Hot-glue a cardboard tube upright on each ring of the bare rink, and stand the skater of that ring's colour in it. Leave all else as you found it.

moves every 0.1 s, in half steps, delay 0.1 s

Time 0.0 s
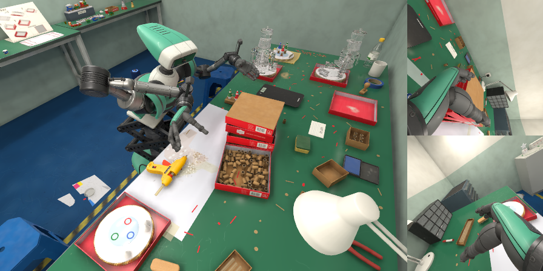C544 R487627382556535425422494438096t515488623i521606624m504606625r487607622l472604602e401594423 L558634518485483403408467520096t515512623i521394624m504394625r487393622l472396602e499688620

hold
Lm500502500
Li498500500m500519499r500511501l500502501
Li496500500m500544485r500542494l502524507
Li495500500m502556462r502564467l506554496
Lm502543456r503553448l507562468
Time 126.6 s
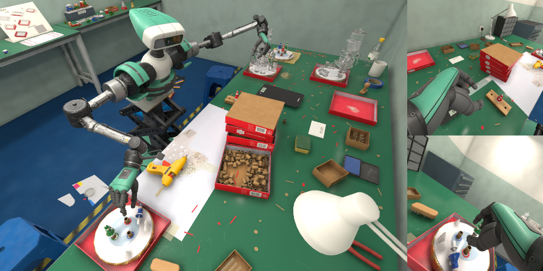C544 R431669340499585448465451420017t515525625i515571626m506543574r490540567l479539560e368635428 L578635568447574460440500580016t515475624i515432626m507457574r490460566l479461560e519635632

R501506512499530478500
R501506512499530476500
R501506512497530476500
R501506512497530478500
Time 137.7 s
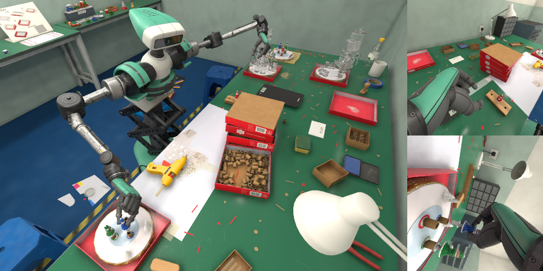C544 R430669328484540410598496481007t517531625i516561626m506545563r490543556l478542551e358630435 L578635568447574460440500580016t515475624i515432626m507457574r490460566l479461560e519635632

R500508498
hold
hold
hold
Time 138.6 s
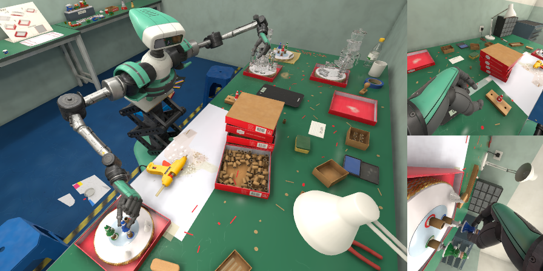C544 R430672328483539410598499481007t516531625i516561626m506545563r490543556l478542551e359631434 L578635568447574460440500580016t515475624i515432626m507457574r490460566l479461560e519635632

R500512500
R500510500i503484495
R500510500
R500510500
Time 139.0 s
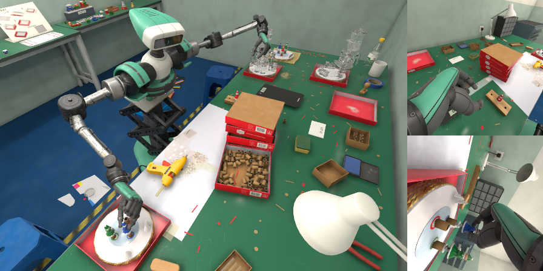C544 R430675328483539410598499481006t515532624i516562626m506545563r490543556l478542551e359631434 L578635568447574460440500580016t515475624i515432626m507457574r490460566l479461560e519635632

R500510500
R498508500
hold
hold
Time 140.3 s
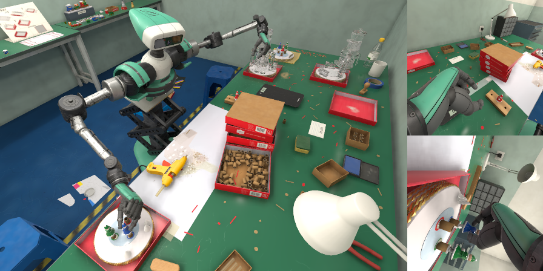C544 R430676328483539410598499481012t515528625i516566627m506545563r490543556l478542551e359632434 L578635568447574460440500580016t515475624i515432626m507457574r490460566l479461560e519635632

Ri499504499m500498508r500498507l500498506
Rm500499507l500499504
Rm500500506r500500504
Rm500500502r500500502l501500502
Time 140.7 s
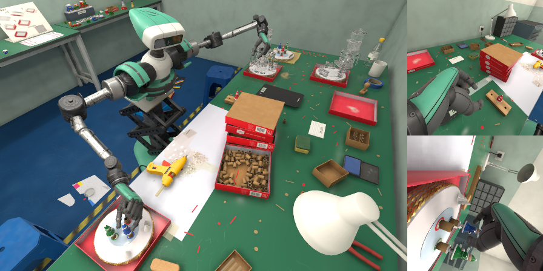C544 R430676328483539410598499481020t515523625i515571626m506543571r490541563l478539557e359632434 L578635568447574460440500580016t515475624i515432626m507457574r490460566l479461560e519635632

Rm500500502r500500502
Rm500500501
Rr500500502l500500502
Rr500499501
Rl500500501
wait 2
R500474500
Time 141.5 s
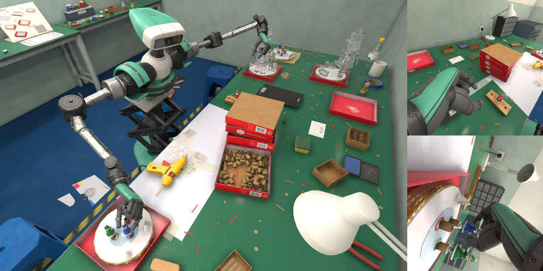C544 R430676328483539410598499481020t515522625i515571626m506543574r490540566l478539560e359632434 L578635568447574460440500580016t515475624i515432626m507457574r490460566l479461560e519635632

R502448504
R510430519502498502500
R521428540504496502500
R538444566506492501500e482478518
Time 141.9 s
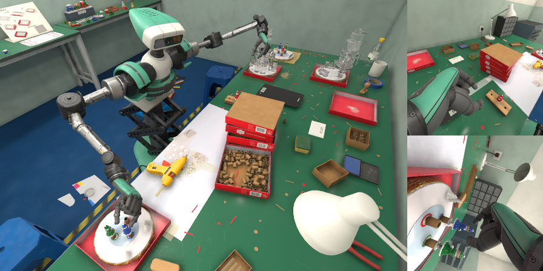C544 R431666330484540410598500482020t515522625i515571626m506543574r490540566l478539560e357627436 L578635568447574460440500580016t515475624i515432626m507457574r490460566l479461560e519635632

R552466587506490501500
R560478598506488503500
R560482600508488503500
R558480598508488501500
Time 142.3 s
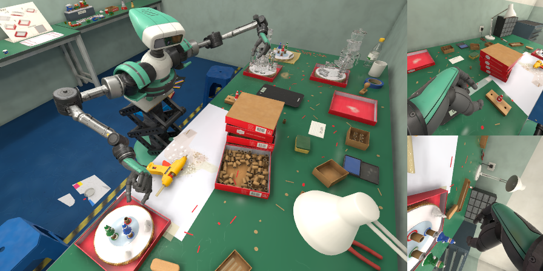C544 R442659348490544411599502489020t515522625i515571626m506543574r490540566l478539560e354624439 L578635568447574460440500580016t515475624i515432626m507457574r490460566l479461560e519635632

R558480598508488501500
R558480598508488503500
R560482598508488503500e507508491
R560482598508488503500e514516484
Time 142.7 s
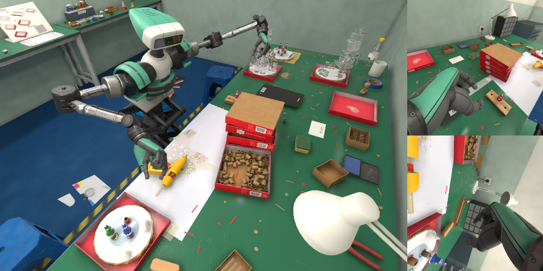C544 R455655368496549413600504498020t515522625i515571626m506543574r490540566l478539560e355623439 L578635568447574460440500580016t515475624i515432626m507457574r490460566l479461560e519635632

R560480598508488501500
R558480598508488501500
R558480598508488501500
R558480598508488503500
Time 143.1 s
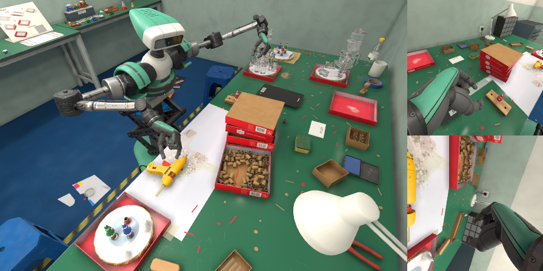C544 R468651389503553415600505507020t515522625i515571626m506543574r490540566l478539560e360627434 L578635568447574460440500580016t515475624i515432626m507457574r490460566l479461560e519635632

R560480598508488503500
R560482598508490501500
R558482598508490501500
R558482598508488503500e604540460
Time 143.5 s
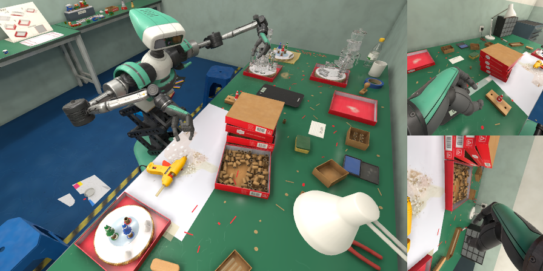C544 R481648409509558419599506515020t515522625i515571626m506543574r490540566l478539560e375636424 L578635568447574460440500580016t515475624i515432626m507457574r490460566l479461560e519635632

R558484600508488503500e609536465
R556486600506488501500
R554492600508488501500
R552494603508488501500
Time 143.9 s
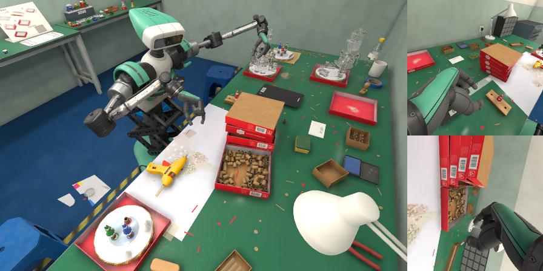C544 R493645430515563423597506524020t515522625i515571626m506543574r490540566l478539560e399642419 L578636568447574460440500580016t515475624i515432626m507457574r490460566l479461560e519635632

R550498605508488503500
R548500605508488503500
R546504603508488501500
R542510598506488501500
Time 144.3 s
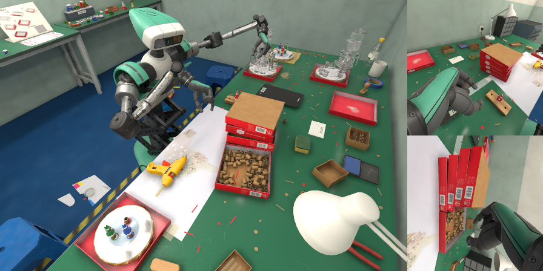C544 R504645452520567429594506532020t515522625i515571626m506543574r490540566l478539560e424645422 L578635568447574460440500580016t515475624i515432626m507457574r490460566l479461560e519635632

R537512592506490501500e582498531
R535514591508490501500
R535516593508490501500
R540520598508488501500
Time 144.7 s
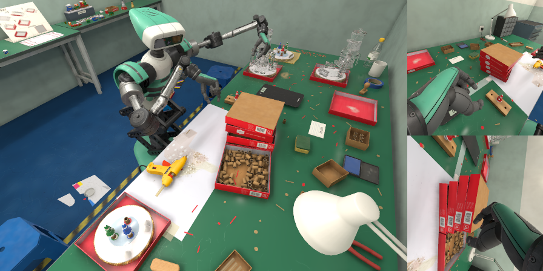C544 R512648471524571434592506539020t515522625i515571626m506543574r490540566l478539560e440645429 L578635568447574460440500580016t515475624i515432626m507457574r490460566l479461560e519635632

R542520604508488501500
R544522604508488501500
R546522603508488501500
R548524601508488501500e559496560
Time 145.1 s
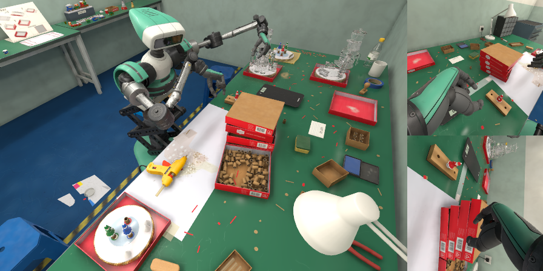C544 R521652493528575439588505547020t515522625i515571626m506543574r490540566l478539560e456646441 L579635568447574460440500580016t515475624i515432626m507457574r490460566l479461560e519635632

R548524603508486501500e551476555
R550526601508486501500e547478557
R552526599508488501500e544492563
R552530599510488503500e540506570
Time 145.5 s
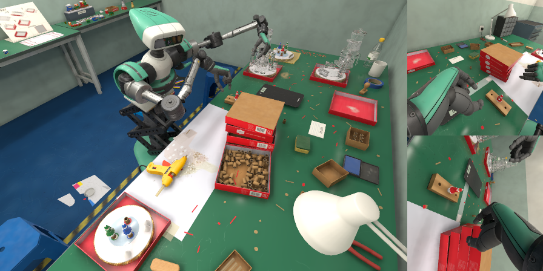C544 R532658514532578446584504554020t515522625i515571626m506543574r490540566l478539560e466643454 L578635568447574460440500580016t515475624i515432626m507457574r490460566l479461560e519635632

R552528599510488501500e534494567
R549534593508488501500e529470557
R544540582508488499500e522454548
R530548555506492499500e511464529
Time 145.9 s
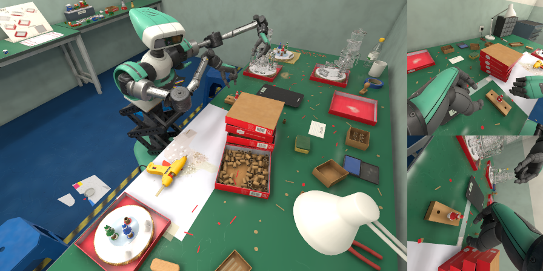C544 R543665534534581452580502561020t515522625i515571626m506543574r490540566l478539560e473638467 L578636568447574460440500580016t515475624i515432626m507457574r490460566l479461560e519635632

R515548526504496500500e503480512
R505532506e500494500
hold
R500500498
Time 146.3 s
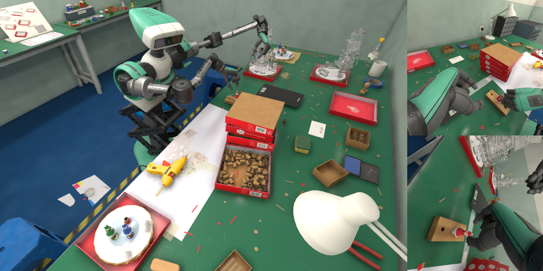C544 R546673539535582455578501563020t515522625i515571626m506543574r490540566l478539560e473635469 L579635568447574460440500580016t515475624i515432626m507457574r490460566l479461560e519635632

hold
R500502498
R507514491
R514526482
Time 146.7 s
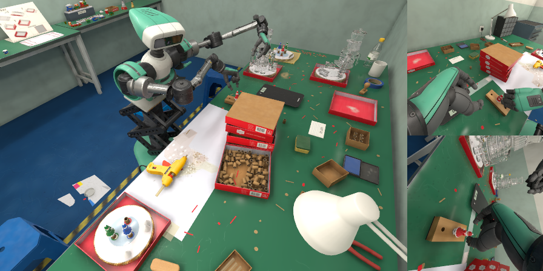C544 R546673539536582455578500563020t515522625i515571626m506543574r490540566l478539560e473636469 L578635568447574460440500580016t515475624i515432626m507457574r490460566l479461560e519635632

R519532476
R517532476
R516530480502498498500
R514526482
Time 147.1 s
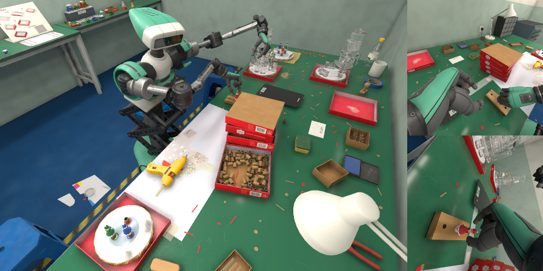C544 R550680535536582455578501563020t515522625i515571626m506543574r490540566l478539560e472640466 L579635568447574460440500580016t515475624i515432626m507457574r490460566l479461560e519635632

R509516489
hold
hold
hold
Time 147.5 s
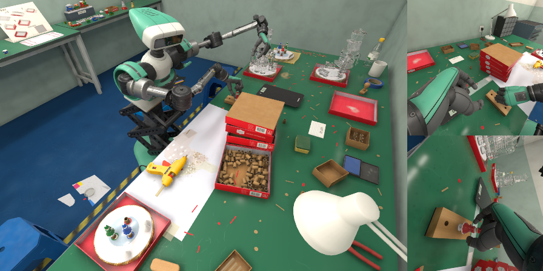C544 R551683533537582456577500563020t515522625i515571626m506543574r490540566l478539560e472641465 L579635568447574460440500580016t515475624i515432626m507457574r490460566l479461560e519635632

Rt500506500i500494500
hold
Rt500506500i500494500
Rt500506500i501494500
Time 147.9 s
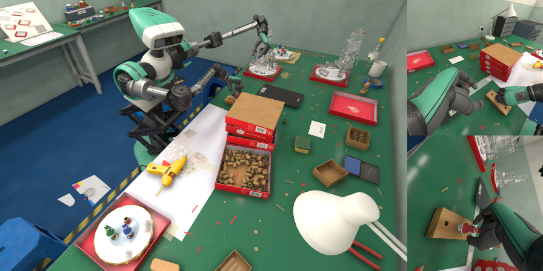C544 R551683533537582456577499563013t515527625i515567626m507543574r490540566l478539560e472641465 L579635568447574460440500580016t515475624i515432626m507457574r490460566l479461560e519635632

Rt500505500i501494500
Rt500505500i501494500
Rt500501499i500498499
Rt501506498i501494498l500500499
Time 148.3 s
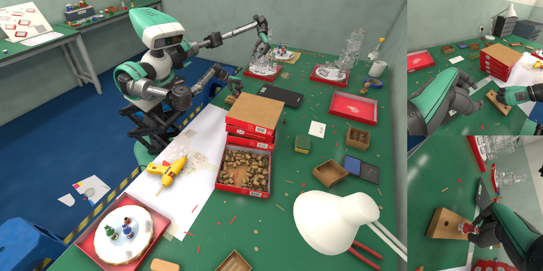C544 R551683533537582456577499563007t515531625i516562626m506543574r490540566l478539560e472641465 L578635568447574460440500580016t515475624i515432626m507457574r490460566l479461560e519635632

Rt501511496i501490496m500500497r500500497l501500497
Rt501514496i502487496
Rm500500497r500500497
Rm500500497r500500497l501501497
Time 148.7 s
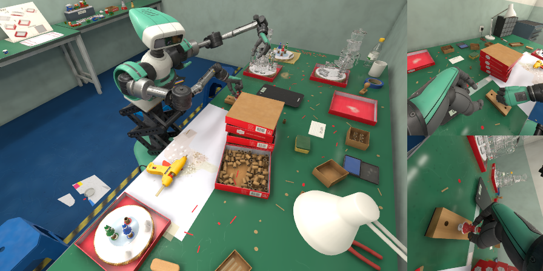C544 R551683533537582456577499563005t515532624i516561625m507543571r490540563l479539557e472641465 L579635568447574460440500580016t515475624i515432626m507457574r490460566l479461560e519635632

Rt501513496i502487496m500500497
Rm500500497r500500497
Rm500500497r500501497l500500498
Rt501514496i502486495m500500497l500500498
Rm500500497r500501497l500500498
Rm500500497l500501498
hold
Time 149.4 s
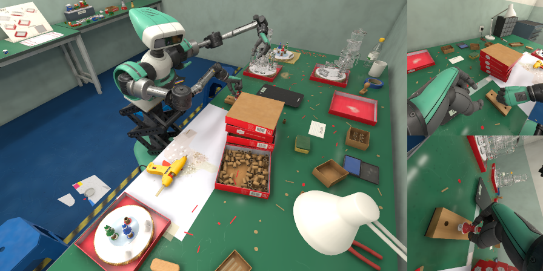C544 R551683533537582456577499563005t515532624i516561625m507544564r490541557l479541552e472641465 L579635568447574460440500580016t515475624i515432626m507457574r490460566l479461560e519635632

Rm500501498r500501499
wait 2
R500474500r499501499l500501499
R498448496e502470498
R488426483500502500500
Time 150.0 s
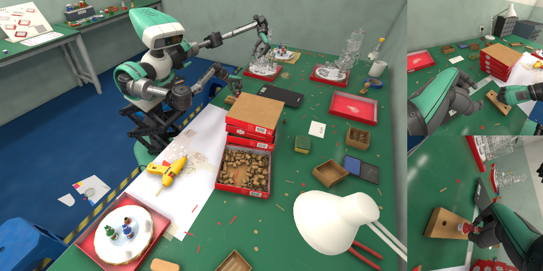C544 R551678533537582456577499563005t515532624i516561625m507545563r490542556l478542551e472638465 L579635568446574460440500580016t515475624i515432626m507457574r490460566l479461560e519635632

R476424463
R458440436500506500500
R444464414500508500500
R438480402500508502500e446490414
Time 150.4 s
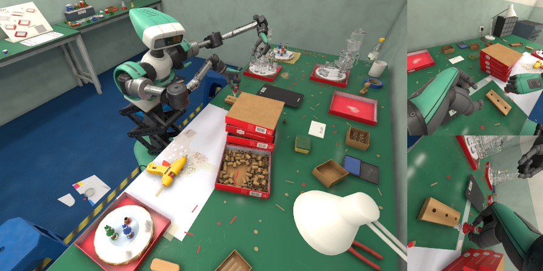C544 R543666521535582455580499561005t515532624i516561625m507545563r490542556l478542551e466634454 L579635568446574460440500580016t515475624i515432626m507457574r490460566l479461560e519635632

R436484399498508502500e436490415
R436484401498508502500e430494419
R436484401498508500500e423498424
R438488398500508500500e415502429
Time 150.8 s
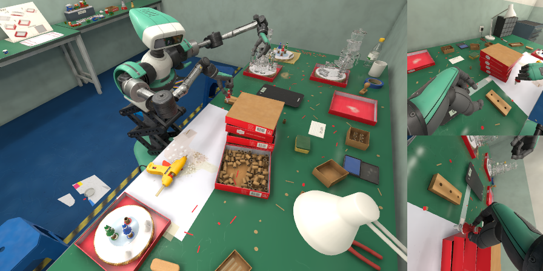C544 R530663501533582453582499557005t515532624i516561625m507545563r490542556l478542551e452632437 L578636568446574460440500580016t515475624i515432626m507457574r490460566l479461560e519635632

R442486396500510502500e408500434
R442486396500510502500e403500443
R442486396498508502500e398502449
R444488396498508502500e390506454
